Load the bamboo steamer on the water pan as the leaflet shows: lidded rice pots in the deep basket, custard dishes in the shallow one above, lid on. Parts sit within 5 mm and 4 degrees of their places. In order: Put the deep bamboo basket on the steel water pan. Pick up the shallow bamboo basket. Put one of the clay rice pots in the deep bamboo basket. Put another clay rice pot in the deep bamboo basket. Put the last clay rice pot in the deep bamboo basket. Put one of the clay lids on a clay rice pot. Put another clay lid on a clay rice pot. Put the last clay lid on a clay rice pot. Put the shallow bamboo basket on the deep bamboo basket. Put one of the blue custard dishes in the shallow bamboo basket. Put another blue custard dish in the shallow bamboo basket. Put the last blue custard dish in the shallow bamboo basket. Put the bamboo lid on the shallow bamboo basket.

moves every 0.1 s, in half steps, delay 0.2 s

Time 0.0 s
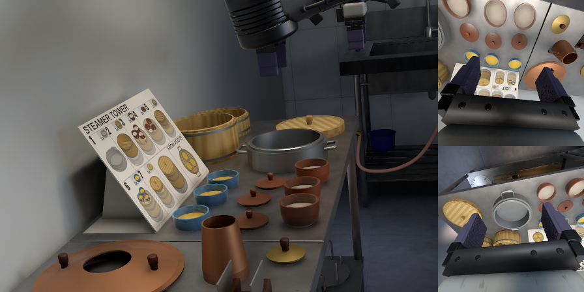C516 R587561656500600500473500404094e653521704 L525558579500600500473500404094e518520498

hold
B500495501
B500484503
B500469506
B500455508
B499445510
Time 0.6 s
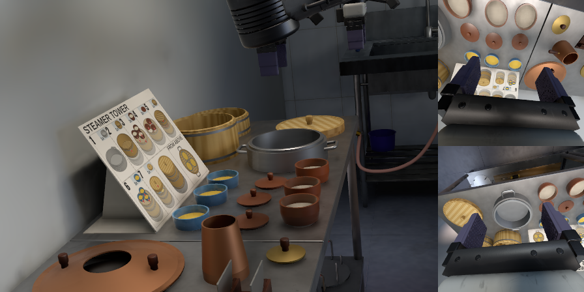C516 R588561660500600500474500403094e653521710 L527558583500600500474500403094e520520503

B499441510
B499443510
B498450509
B498462507
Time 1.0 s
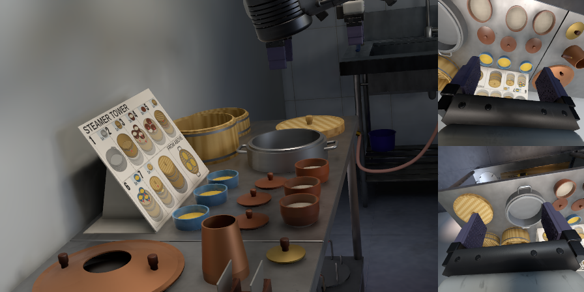C516 R591561683500600500477500403094e655521733 L533558604500600500477500403094e528520523

B499476505
hold
hold
hold
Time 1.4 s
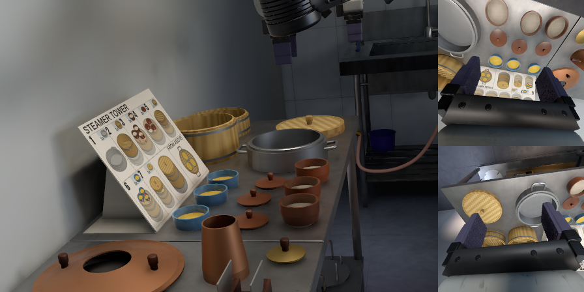C516 R593561694500600500478500402094e656520745 L536558614500600500478500402094e532520532

hold
hold
hold
hold
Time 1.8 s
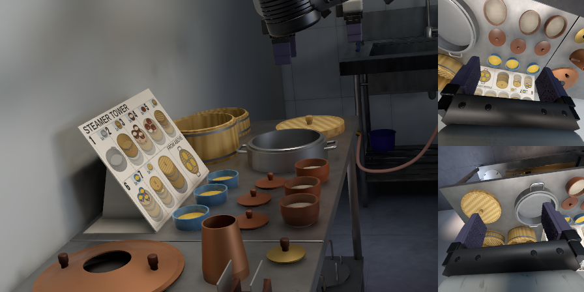C516 R593561692500600500478500402094e656521744 L535558613500600500478500402094e532520532

R465500503500494500460 L498510475500492500500
R427500507500486500460 L495518453500482500500
R398502504500476500460e409564480 L491524434500472500500
R389502507500470500500e401524486 L490526432500468500500
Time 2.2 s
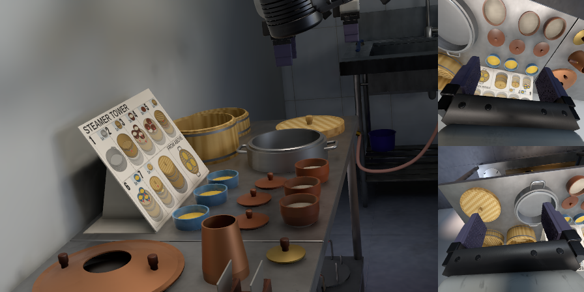C516 R586561693500600500483500401094e650529742 L535560608500600500484500401094e533521527

R384500513501466502460e401502488 L493528435500466500500
R384500513501464502460e402496484 L493526435500466500500
R385502509500466500468e405494479 L492526431500466500500
R385502509500466500500 L492528431500464500500
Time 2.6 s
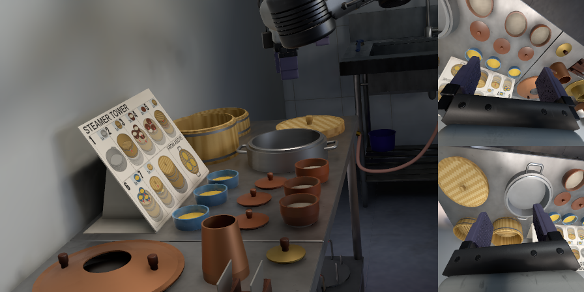C516 R562561695500600500506500400059e629532739 L534565594500600500508500400094e537524513

R384500511501464502500 L494528430500464500500
R384502511501464502500 L494528432500466500500
R386502510501466502500 L493526433500466500500
R384502511501466502500 L491526434499466498500
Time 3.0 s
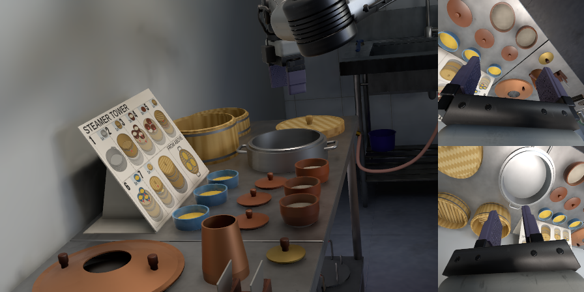C516 R538561697501600500531499405036e610532731 L532571580500600500534501406094e543526498

R384500511501464502500 L492524437500472500500
R383500509501464502500 L494522445498480501500
R383502509501464502500 L498512467498490501500
R386502510501466502500 L499504490500496500500
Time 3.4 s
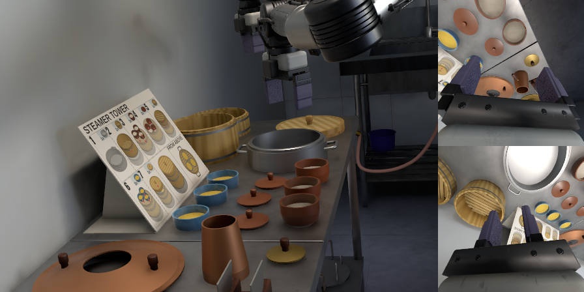C516 R514562699501600499554499416036e591529720 L531576567500600500552500415094e550527487

R396500511503474501500
R416500509503484501500
R453502503501492502500
R482502502
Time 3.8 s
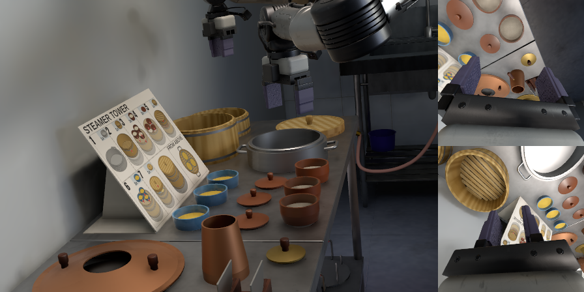C516 R492562701501600500569499428036e574522704 L530577565500600500554500416094e551527486

R499502503
hold
hold
hold
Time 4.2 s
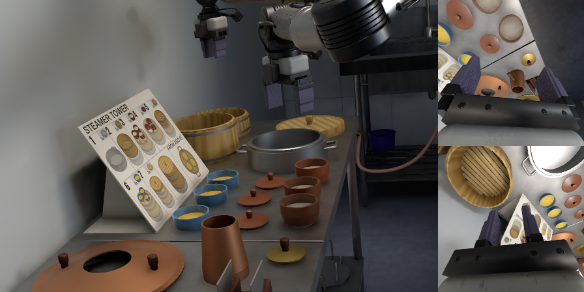C516 R490562701500600500570500429036e572520702 L531577565500600500554500416094e551527486

hold
R499500498
hold
hold
hold
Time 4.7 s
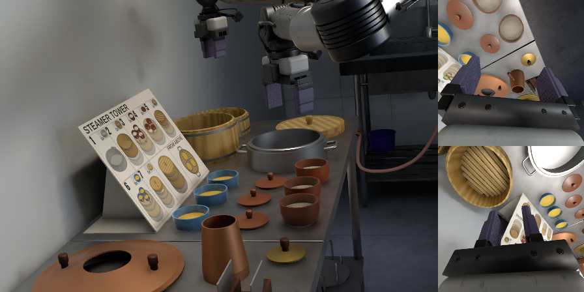C516 R490562701500600500570500428036e572521702 L530577565500600500554500416094e551527486

R500502500 L500502500
R500506500e501502502 L500506500e497500499
R500516500e501512502 L500516500e497510499
R500528500e500528500 L500528500e499526498
R500540500e499540498 L502540499e500538500
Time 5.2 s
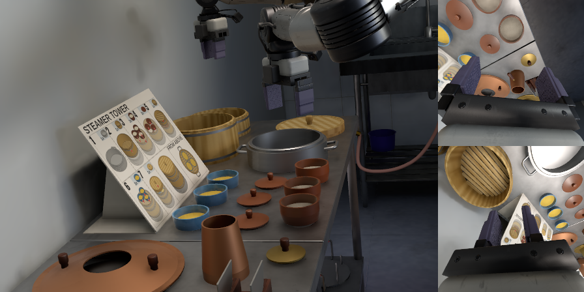C516 R490563701500600500570500429036e572522702 L530579565500600500554500416094e551528486

R502550499e499546498 L502550499e500546500
R500552500e500546500 L500552500e502546499
R500550500e500544500 L500548500e500546500
R500544500e500544500 L500544500e500544500
